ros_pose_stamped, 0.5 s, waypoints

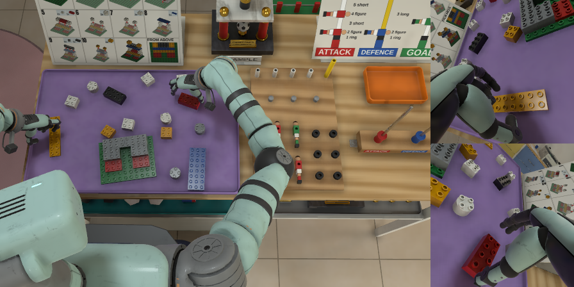R 574 -151 856, 0 0 -100, 35 94 1, 76, tips 13 -5 104, 20 84 105, 5 84 105. L 438 252 854, -18 7 -98, -67 73 17, 28, tips 13 -11 91, 13 -67 91, 5 -36 62. Base. Camera 19 -237 1949, 35 0 -94, 1 -100 0
right_pose: {position: {x: 0.5744, y: -0.1509, z: 0.8556}, orientation: {x: 0.176, y: 0.984, z: 0.003, w: 0.001}}
right_gripper: {position: 0.0760}
right_thumb: {thumb_x: 0.0129, thumb_y: -0.0046, thumb_z: 0.1043}
right_index: {index_x: 0.0199, index_y: 0.0841, index_z: 0.1054}
right_middle: {middle_x: 0.0052, middle_y: 0.0840, middle_z: 0.1052}
left_pose: {position: {x: 0.4377, y: 0.2523, z: 0.8537}, orientation: {x: 0.365, y: -0.926, z: -0.067, w: 0.069}}
left_gripper: {position: 0.0277}
left_thumb: {thumb_x: 0.0130, thumb_y: -0.0115, thumb_z: 0.0907}
left_index: {index_x: 0.0135, index_y: -0.0671, index_z: 0.0913}
left_middle: {middle_x: 0.0051, middle_y: -0.0364, middle_z: 0.0624}
base: {forward: 0.0000, left: 0.0000, turn_left: 0.000}

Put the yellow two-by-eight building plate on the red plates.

right_pose: {position: {x: 0.5743, y: -0.1510, z: 0.8556}, orientation: {x: 0.176, y: 0.984, z: 0.003, w: 0.001}}
right_gripper: {position: 0.0758}
right_thumb: {thumb_x: 0.0129, thumb_y: -0.0048, thumb_z: 0.1043}
right_index: {index_x: 0.0199, index_y: 0.0840, index_z: 0.1055}
right_middle: {middle_x: 0.0054, middle_y: 0.0842, middle_z: 0.1050}
left_pose: {position: {x: 0.4571, y: 0.2452, z: 0.8484}, orientation: {x: 0.084, y: -0.993, z: 0.009, w: 0.083}}
left_gripper: {position: 0.0281}
left_thumb: {thumb_x: 0.0131, thumb_y: -0.0114, thumb_z: 0.0906}
left_index: {index_x: 0.0133, index_y: -0.0676, index_z: 0.0914}
left_middle: {middle_x: 0.0051, middle_y: -0.0366, middle_z: 0.0619}
base: {forward: 0.0001, left: -0.0001, turn_left: 0.000}
